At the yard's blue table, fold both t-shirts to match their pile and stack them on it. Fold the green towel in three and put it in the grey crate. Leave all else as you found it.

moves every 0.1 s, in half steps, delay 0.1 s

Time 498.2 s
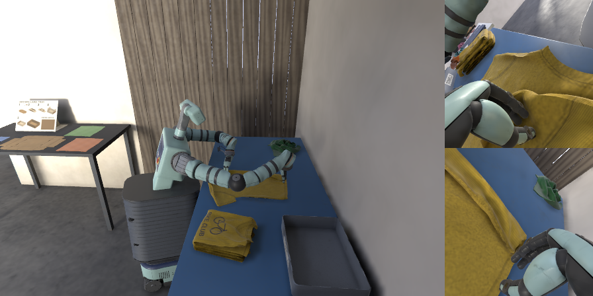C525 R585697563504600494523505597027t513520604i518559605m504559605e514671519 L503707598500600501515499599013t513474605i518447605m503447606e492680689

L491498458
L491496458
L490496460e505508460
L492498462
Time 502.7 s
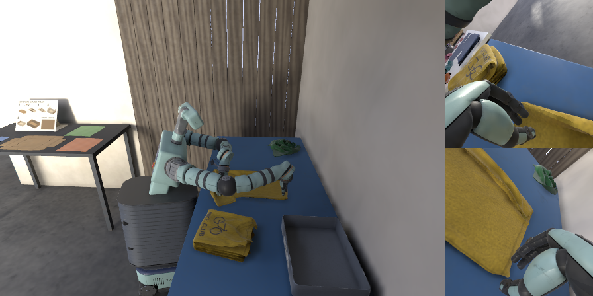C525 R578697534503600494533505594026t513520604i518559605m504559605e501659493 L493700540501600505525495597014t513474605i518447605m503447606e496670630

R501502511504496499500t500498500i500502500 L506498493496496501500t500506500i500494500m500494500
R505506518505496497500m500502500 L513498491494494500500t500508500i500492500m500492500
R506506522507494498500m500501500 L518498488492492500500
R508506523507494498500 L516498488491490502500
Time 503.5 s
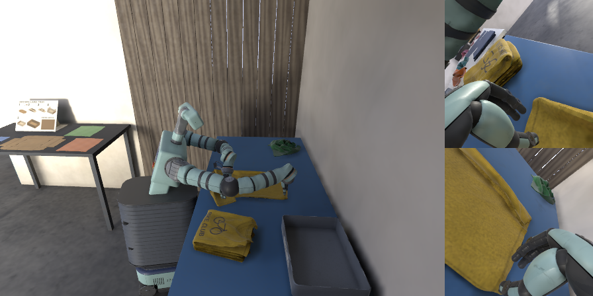C525 R581701540506600502526496596030t513518604i518561605m503561605e505663497 L499701534499600497516503599029t513481605i518440605m503439606e496673629

L499496502
L499496502
hold
R497498503 L496498501
R495506505 L496506501
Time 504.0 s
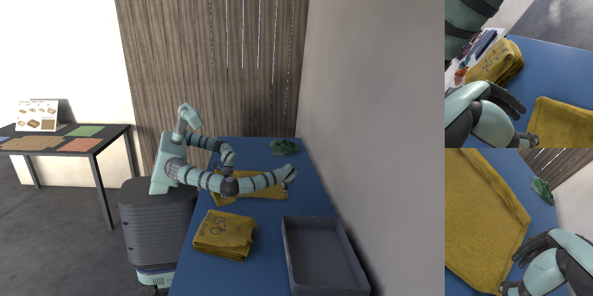C525 R582701541506600503525496597030t513518604i518561605m503561605e505663498 L499701534500600496516504599030t513482605i518440605m503439606e495673629

R490516506 L496516501
R488522505 L496522501502500501500e499506502
R490522506 L496526501e501496502
R493518502 L496520501
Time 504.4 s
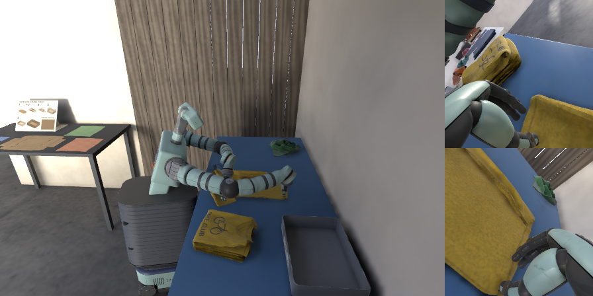C525 R580705542506600503525496597030t513518604i518561605m503561605e504665497 L499705534499600497516503599030t513482605i518440605m503439606e495674629

R495514503 L497514503
R495510503 L497510503
R498506501 L498506501
R498502501 L498502501
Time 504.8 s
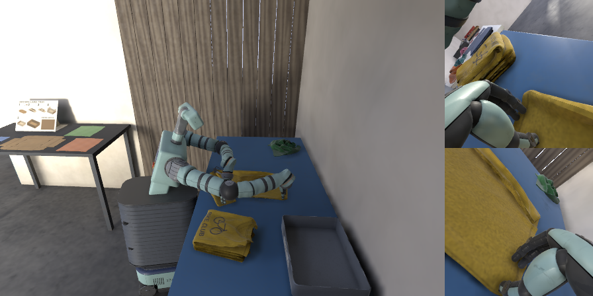C525 R580709542506600503525496597030t513518604i518561605m503561605e504667496 L498709534499600497516503599030t513482605i518440605m503439606e495675630

hold
hold
hold
Rt500504500i500496500m500495500 Lt501495500i500505500m500506500
R499500504 L499502504
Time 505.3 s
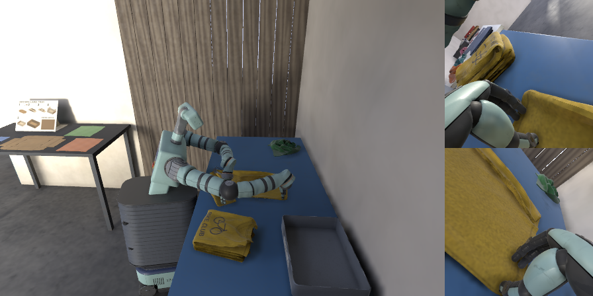C525 R580709542506600503525496597030t513518604i518561605m503561605e504668496 L498709534499600497515503599030t512482605i518440605m503439606e495675629

R498500506i500496500 Li500505500
R498500508t500504500i500496500m500495500 L499500504t500495500i500506500m500506500
R498500506t500504500i500496500m500495500 L499500504t500495500i500506500m500506500
R498500506i500496500 L499502504t500495500i500506500m500506500
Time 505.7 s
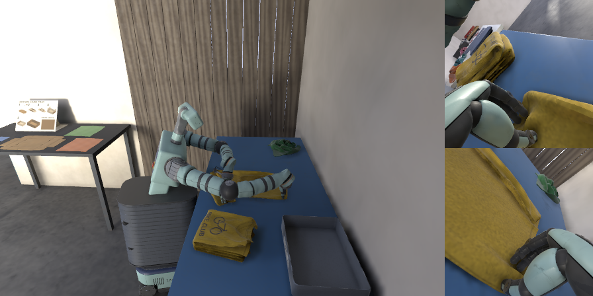C525 R580709543506600503525496597021t512522604i518556605m503555605e504668497 L498709535499600497516503599019t512478605i518446606m503447606e495675630

R498500508t501504500i500496500m500495500 L498502506t500494500i500506500m500506500
Rt501504500i500495500m500495500 Lt500494500i500506500m500506500
R498500506t501504500m500495500 L499502504t500494500i500506500m500506500
R498500506t500504500i500495500m500495500 L499502504t500493500i500507500m500506500
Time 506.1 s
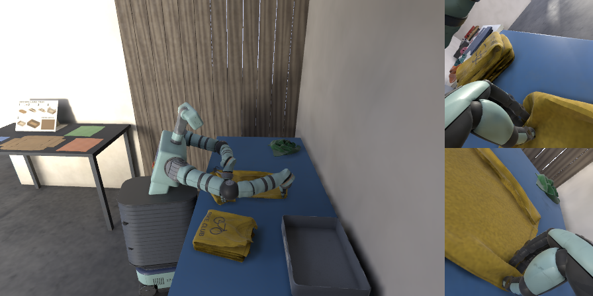C525 R580709544506600503525496597012t512526604i518550605m503549605e504668497 L499709535500600497515503599007t512473605i518453606m503454606e496675631

Rt500504500i500495500m500495500 Lt500493500i500507499m500506500
Rt500505500i500495500m500495500 L499502502t500492499i500507498m500506499
Rt500505500i500495500m500495500 Lt501490497i499507498m500504498
Rt500506500i500495500m500494500 Lt503475489i498516492m501509495
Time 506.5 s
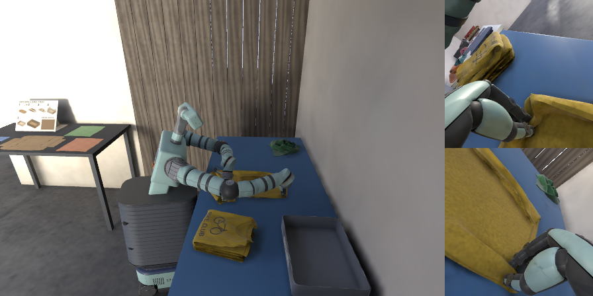C525 R580709544506600503525495597004t512528605i518546606m503544606e505668497 L499709536499600497515503599000t512470606i518458606m503459606e496675631

Rt500507500i500494499m500494500 Lt505463480i496524487m502513492
Rt501504499m500498499 Lt506459476i496526484m502514491
Rt502519493i499488495m501493496 Lm502513492
Rt504533485i497480490m502487493
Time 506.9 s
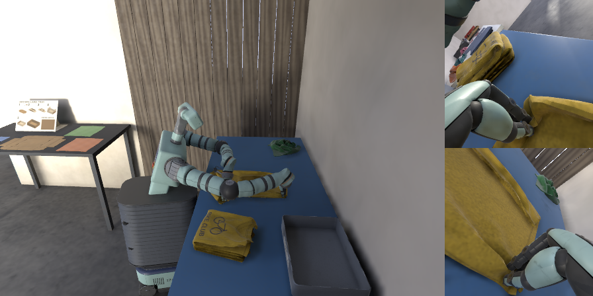C525 R580709544507600503525495597001t512529606i518542605m503542607e505668497 L499709536499600497515503599000t512469605i518459605m503460605e496675631

Rt506541476i496475485m502484491 Li496525485
hold
Rm502485491
R498500501 L498496506
R499496504 L499488512
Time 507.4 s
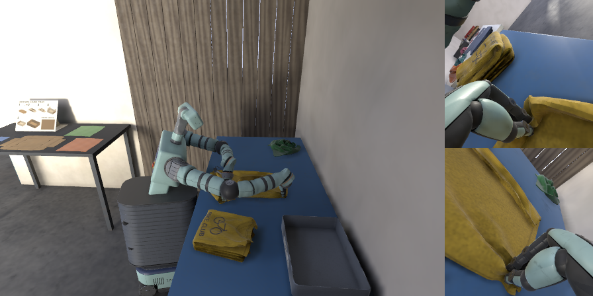C525 R580709544507600503525495597000t511531605i518540605m503541606e505668497 L499709536499600497515503599000t512469605i518459605m503460605e496675631

R500492506498500501500 L501478521
R497488510 L503468528498500499500
R497484512498500499500 L502462532
R497482512496500499500 L499462533498500499500
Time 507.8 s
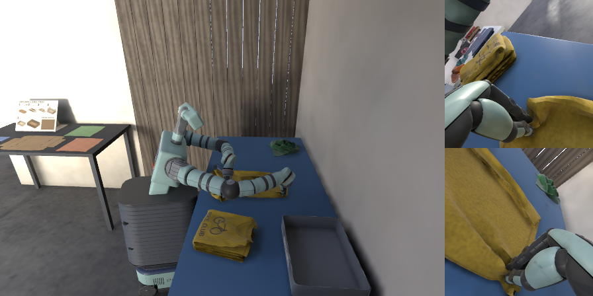C525 R581708545506600502525496597000t511532605i518540605m503541606e505667498 L499706539499600497515503599000t512469605i518459605m503460605e497673635

R497484512 L502464532
R499486510498500501500 L502464532498500501500
R500488508 L501470527
R498490508 L501476519
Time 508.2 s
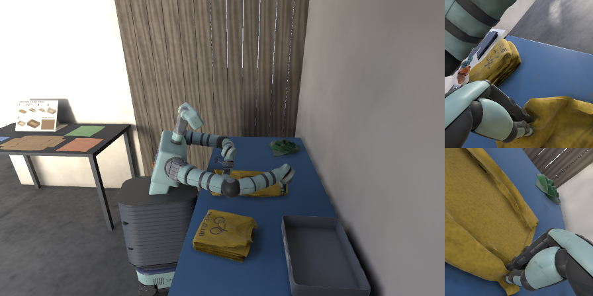C525 R581705547505600500525499597000t511532605i518540605m503541606e506665500 L500698546500600495515505599000t512469605i518459605m503460605e499670642

R496492505498500499500 L499484512
hold
hold
L499498502
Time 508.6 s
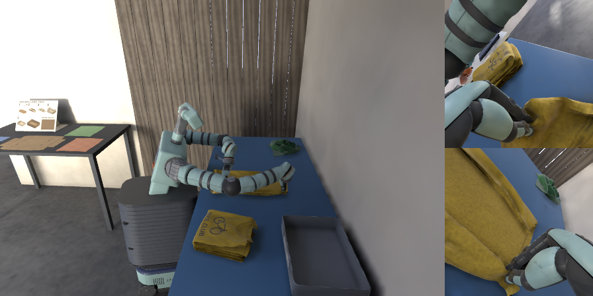C525 R581704548505600499525500597000t511532605i518540605m503541606e507665500 L501695549499600495515505599000t512469605i518459605m503460605e500668644

hold
R497494503 L498490506
R498490508 L500474516
R499486512498500501500 L501460527
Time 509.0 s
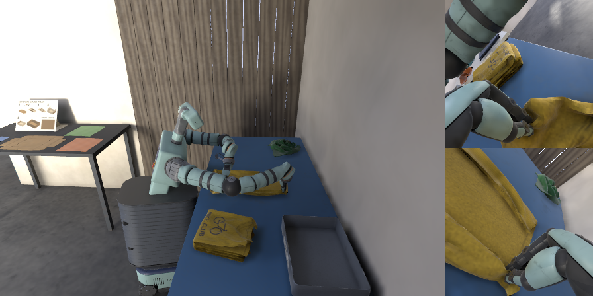C525 R581704548505600499525500597000t511532605i518540605m503541606e507664500 L501694549499600495515505599000t512469605i518459605m503460605e500668645

R498482514 L503452536
R498482514496500499500 L503452542498500499500
R498486514496500499500 L502460544
R498488514496502501500 L504468547
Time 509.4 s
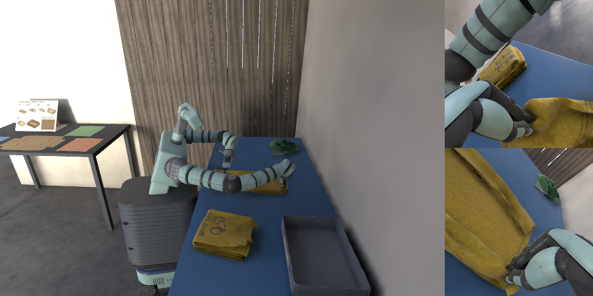C525 R581702550505600498525501597000t511532605i518540605m503541606e508663503 L502686555500600494515506599000t512469605i518459605m503460605e500663651

R498490514 L506478547499500502500
R498494514498500501500 L506486547
R499496512496498501500 L503496549
R499498512496500501500 L503508551
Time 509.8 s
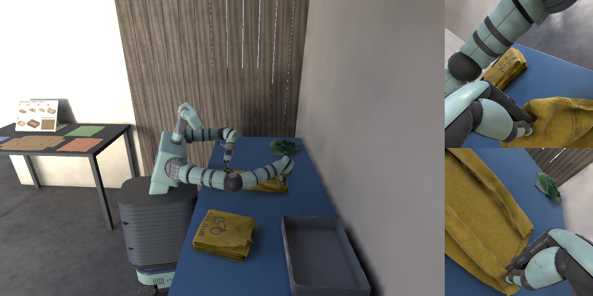C525 R582700553504600495526504597000t511532605i518540605m503541606e509662505 L504680567499600493515507599000t512469605i518459605m503460605e500661660

R499502512496500501500 L507518552498500499500
R499506510496500501500 L507524552
R497506510 L505528551
R497504510496500499500 L503528549
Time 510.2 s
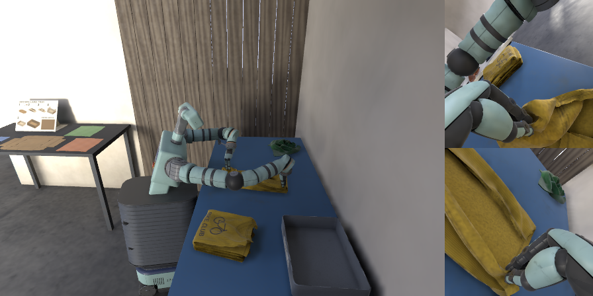C525 R582701556503600491525508596000t511532605i518540605m503541606e510662508 L505684578499600492515508599000t512469605i518459605m503460605e499666671

R498504508496500501500 L502528544499502502500
R498506508496500501500 L502532544
R497506510 L505534543500500500500
R497506510498500499500 L505536541
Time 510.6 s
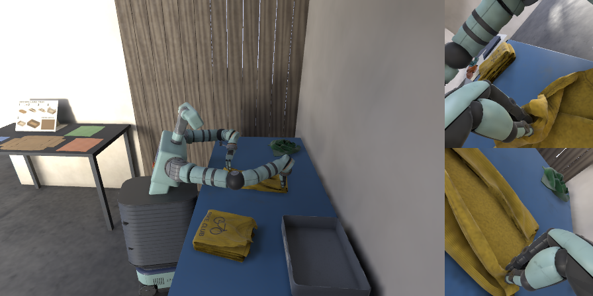C525 R582703557502599489525510596000t511532605i518540605m503541606e511662510 L507692588498600491516509598000t512469605i518459605m503460605e495673680

R498506508496500501500 L504540538498500499500
R498506506e507498519 L502536532
R498504506 L500526523
L498514514
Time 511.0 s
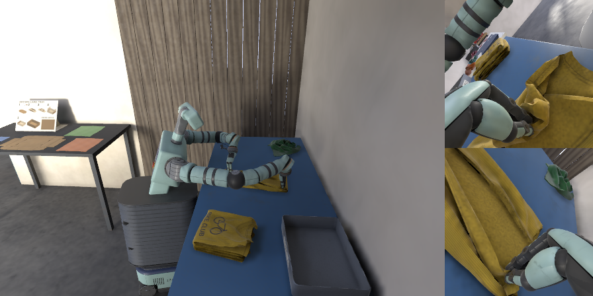C525 R583705559502599486525513596000t511532605i518540605m503541606e512662511 L508700596499600490515510598000t512469605i518459605m503460605e491680688

L498504506
R496498499
hold
hold
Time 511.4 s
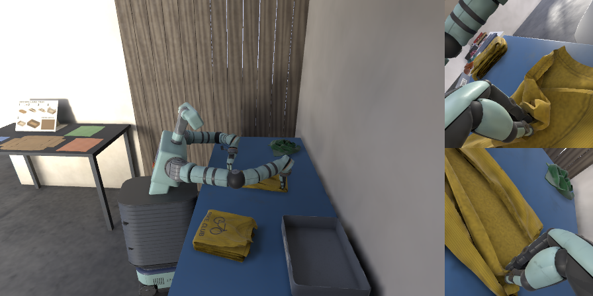C525 R583706559502599487525513596000t511532605i518540605m503541606e512662511 L508703598499600490515510598000t512469605i518459605m503460605e490681689

hold
hold
R496496499
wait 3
R497498497504500499500t506535481i497479488m501488492 L497498497t505464480i497522487m501511493
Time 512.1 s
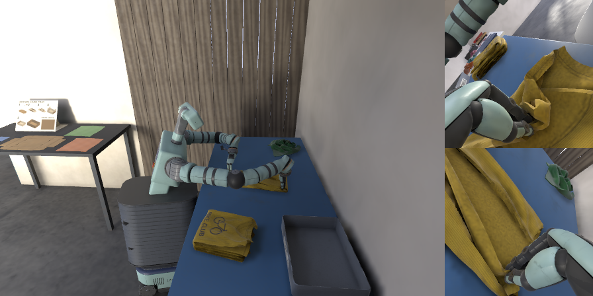C525 R583706559502599487525513596000t511532605i518540605m503541606e512662511 L508703598499600490515510598000t512469605i518459605m503460605e490681689

R496498493509500496500t503517492i499495496m500501497 L497498495t503480491i499508495m500500497
R494498490514500495500t501494499i500514501m500514499 L498496493t501501498i500490500m500488500
R494496490514500495500t501485500i500516500m500516500 L496496493t501509499i499487500m500485500
R494498490513500497500t501482500i499520499m501516499 L495498495t501512500i499485500m501485500
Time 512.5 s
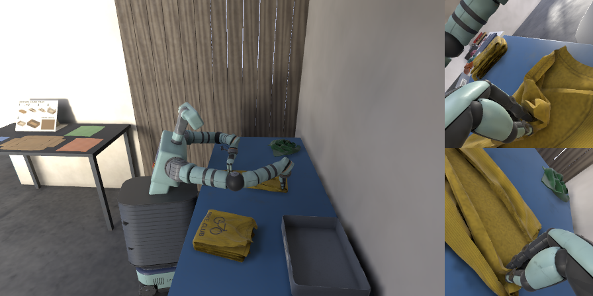C525 R582706558503600491525508596000t512533604i518542605m503543606e510664508 L508703597499600490515510598000t512468605i519457605m503458605e490681688

R496498493513500497500i500514500m500511500 L497498495i499489500m500491500
R496498493513500497500t500495500i500506500m500505500 L497496495t500505500i500496500m500497500
R496498493513500497500 L497496495t500501500
R495496495t500501500 Lm500501500
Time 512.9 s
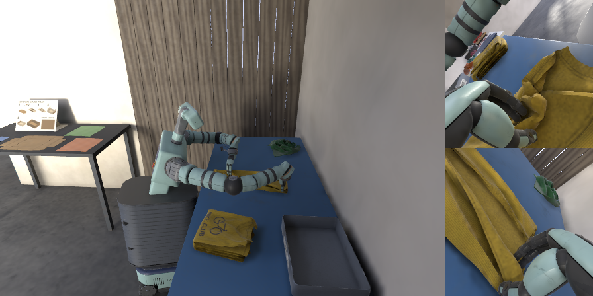C525 R582706556506600503526496597032t513517604i518562605m504561605e508666503 L508703595499600491515510598024t513478604i518442605m503442605e491681687

hold
Rt500501500
hold
hold
R498496501
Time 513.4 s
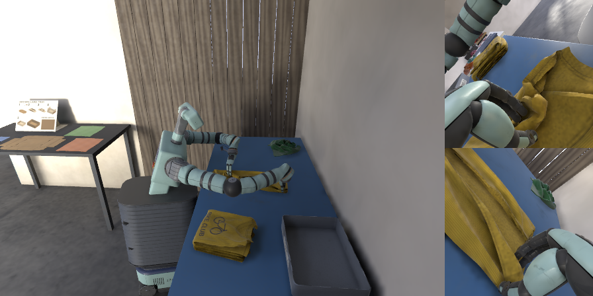C525 R582706555507600506526492596031t513518604i518561605m503561605e507667502 L508703595499600490515510598023t513478604i518443605m503443605e491681687

R498496506501500498500 L496494499
R498496514 L496488499502500501500
R500496523502500501500 L497482497
R502496530502500501500 L495478495502500499500
R501498535502500499500 L496476493505500497500
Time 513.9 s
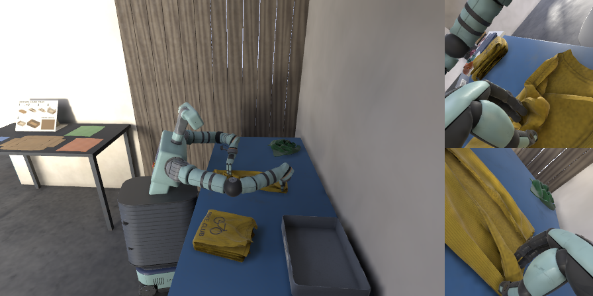C525 R582706558507600507525492596031t513518604i518561605m503561605e508667504 L508701594498600491515509598023t513478604i518443605m503443605e492679686

R501498535 L494478490504500499500
R503496536502500499500 L493482488504500499500
R504496538 L492486485
R504496540 L490488483502500499500
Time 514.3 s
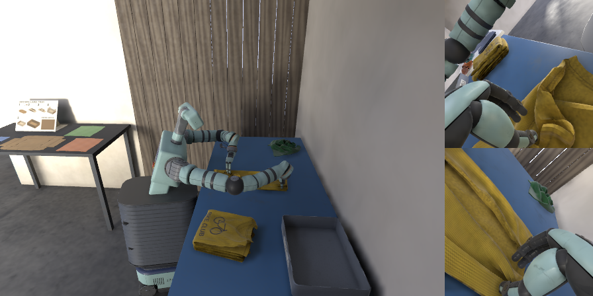C525 R584707565507599509525490596031t513518604i518561605m503561605e510668508 L507697592499600495515505599023t513478604i518443605m503443605e494675683

R503496542 L489490480504500499500
R501496542 L488490476
R502496540 L486490474502500501500
R503496536 L487492472502500499500
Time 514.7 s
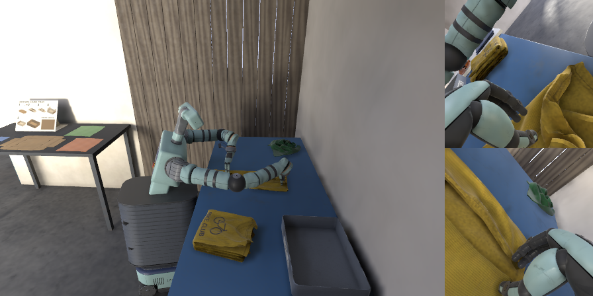C525 R585707573507599509525490596031t513518604i518561605m503561605e513668515 L505695588500600497516503599023t513478604i518443605m503443605e496672679

R500496531 L487494472502500499500
R493484525498500499500e506488524 L485496471502500501500
R486462521494500500500e504472516 L485500471
R481452516493500502500e503470513 L486500475
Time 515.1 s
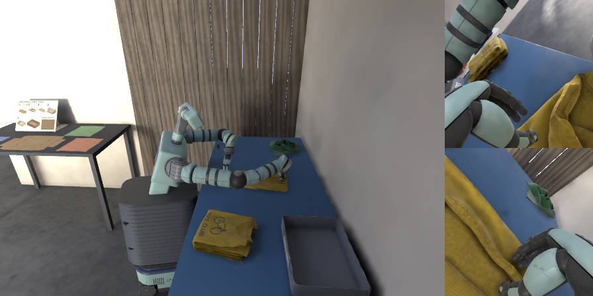C525 R586706581507599508525490596031t513518604i518561605m503561605e515667520 L503694581500600500516500599023t513478604i518443605m503443605e498669673

R483456510493500502500 L490502483
R486464506 L492500490
hold
hold
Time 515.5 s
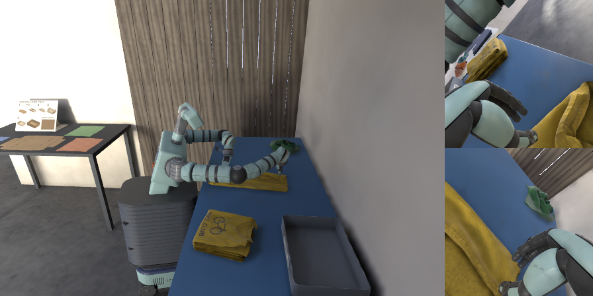C525 R583697583506600504525495597031t513518604i518561605m503561605e515661520 L500695577500600500516500599023t513478604i518443605m503443605e499669669

hold
L508506508507502498500t500496500i500504500m500504500
L517514513516504496500t500492498i500505499m500503499
L518518517522506496500t499499500i500501500m500502500
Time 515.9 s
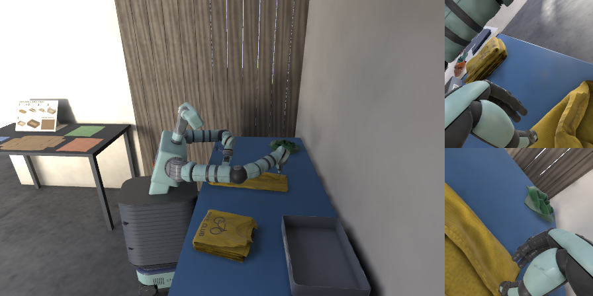C525 R583697584506600504525495597031t513518604i518561605m503561605e515661520 L501696577500600502516498599021t513478604i518444605m503444605e499669669

R496496499500502500500 L518522519524508496500t500496499i500503499m500501499
R493490494499506502500 L512520518516504496500t501485495i499510497m500505498
R487484486496510505500 L504516516t500500501i499500500m500500501
R482476476496512507500 L501514513t501489496i500507498m500504499
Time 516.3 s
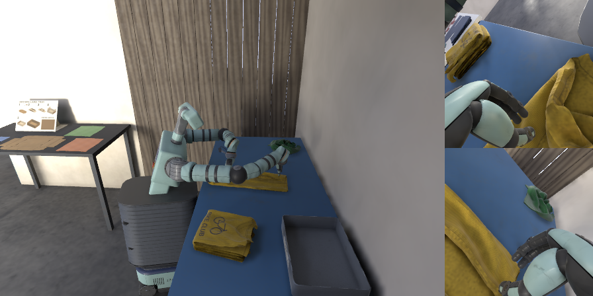C525 R582697583506600504526495596031t513518604i518561605m503561605e514660519 L505701581503599516520484597014t513474604i518447605m503446604e499666666

R479472471496512505500 L499512512500500500500t499508503i501495502m500499502
R478474467496512505500 L498506514
R475478468498512506500 L499502518i500495502
R475482470499512502500 L501498527
